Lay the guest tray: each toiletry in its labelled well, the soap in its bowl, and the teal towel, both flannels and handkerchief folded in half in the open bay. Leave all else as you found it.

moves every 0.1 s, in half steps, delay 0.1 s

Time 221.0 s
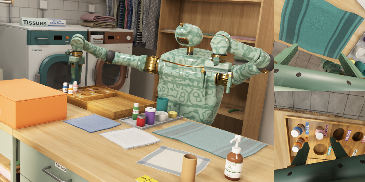C513 R417608777500600499538501593056e463578827 L597583635500600500416500554110e660550663

R554490442500478500500
R563492437500478500500
R569492429500478500500
R573494425500480498500e488482466 Le498500500
R575494419500480498500
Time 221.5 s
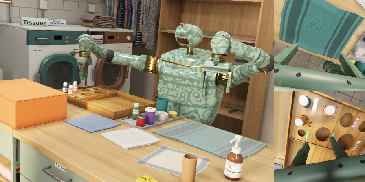C513 R432606761499600501518500598056e461577822 L597583635500600500416500554110e660550663

R577492417498478500500
R581496417498478500500
R579496417498480500500
R577496419500480498500
R575496421500478498500
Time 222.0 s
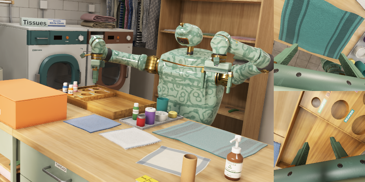C513 R452605740499600500499500600056e458572808 L597583635500600500416500554110e660550663

R571498425500478500500
R565498429498478500500
R561498434498476500500
R561500436498474498500
R561502436500474498500
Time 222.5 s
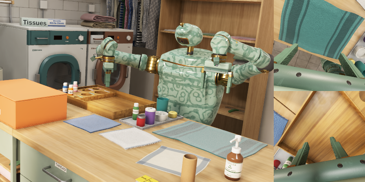C513 R470605720499600501479499598056e457569788 L597583635500600500416500554110e660550663

R561502436500474500500
R561502436498472500500
R561502436498472500500
R561504436498474500500
R561504438500474500500
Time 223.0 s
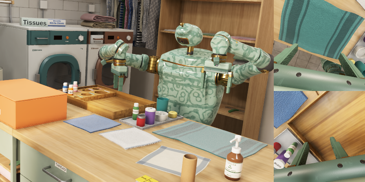C513 R486606703500600501455499590056e461567769 L597583635500600500416500554110e660550663

R561506438500474500500
R561506436498474500500
R561508436498474500500
R556506440498474500500
R548506450498478500500
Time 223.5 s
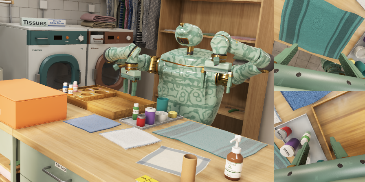C513 R502608686500600501436499577056e471566750 L597583635500600500416500554110e660550663

R534504464498484500500e528506464
R518502482
L500498502
R500498500500500500500
hold
